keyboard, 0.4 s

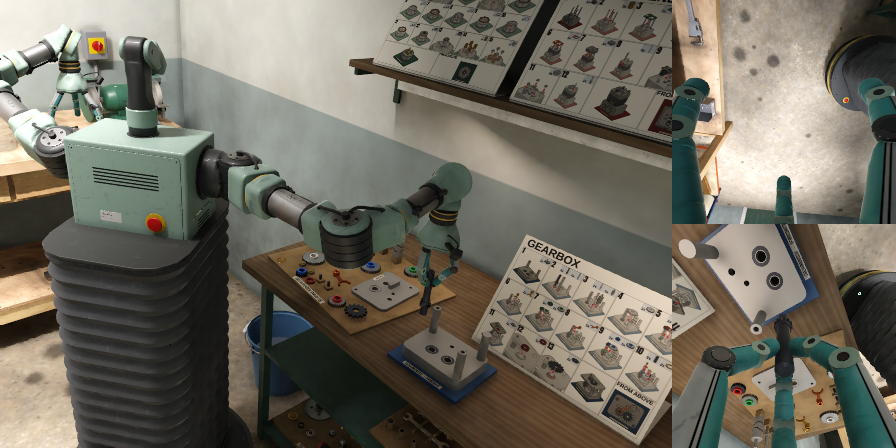R 272 633 1041, -1 100 0, -96 -1 29, 11, tips 0 -14 146, 12 7 147, -12 7 147. L -777 521 1657, 0 100 0, 99 0 -15, 142, tips 0 82 147, 71 -41 147, -71 -41 147. Base. Camera 842, 4 44 90, 100 -9 0

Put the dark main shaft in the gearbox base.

R> d12 f38 s20 x11
